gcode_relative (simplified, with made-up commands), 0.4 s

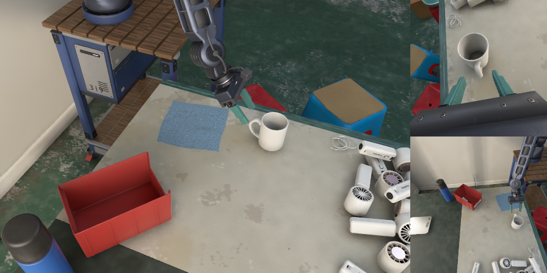R 484 616 102, -2 59 -81, 100 3 0, 60. Camera 1287 796 873, -63 -25 -73, -38 93 1

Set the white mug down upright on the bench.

G91 G1 X0.5 Y-20.1 Z58.5
